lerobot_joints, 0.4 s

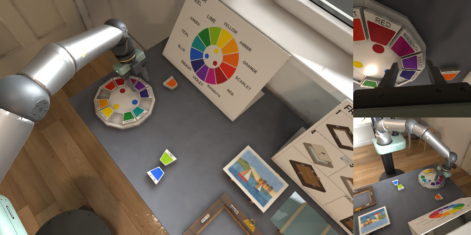R joints -27 72 3 45 -21 71 121, 679 261 40, 4 -32 -95, 100 10 1, 58. Torso joints 462. Camera 457 -178 771, 29 30 -91, 76 -65 3
{"j1.pos": -26.9, "j2.pos": 72.4, "j3.pos": 2.6, "j4.pos": 44.7, "j5.pos": -21.5, "j6.pos": 71.0, "j7.pos": 120.9, "grip.pos": 52, "t1.pos": 461.9}

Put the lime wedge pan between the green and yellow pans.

{"j1.pos": -21.3, "j2.pos": 58.5, "j3.pos": 4.3, "j4.pos": 68.6, "j5.pos": -20.0, "j6.pos": 52.6, "j7.pos": 120.4, "grip.pos": 49, "t1.pos": 461.9}
